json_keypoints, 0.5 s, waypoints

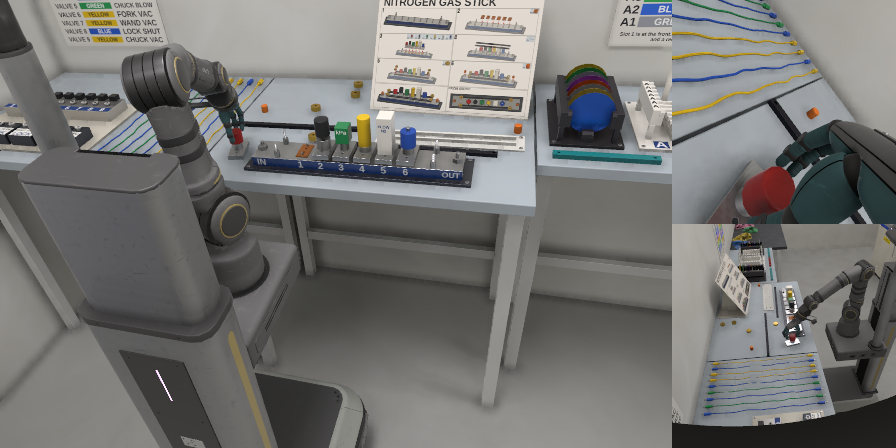R 431 139 905, 0 0 -100, 98 19 0, 49, tips 13 8 105, 18 70 106, 3 70 105. Base. Camera -613 -476 1509, 74 27 -62, 27 -96 -9
{"arm": {"points": [430.8, 139.3, 1025.1, 397.0, 132.2, 905.1, 464.8, 145.3, 905.1], "thumb": [12.5, 8.4, 104.8], "index": [17.6, 69.7, 105.9], "middle": [2.9, 70.2, 105.2]}, "base": [0.0, 0.0, 0.000]}

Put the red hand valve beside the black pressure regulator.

{"arm": {"points": [430.9, 139.4, 1025.0, 403.6, 133.8, 905.0, 457.9, 143.8, 904.9], "thumb": [12.6, 15.4, 104.9], "index": [17.5, 61.0, 105.9], "middle": [3.6, 61.8, 105.3]}, "base": [-0.1, -0.1, 0.000]}
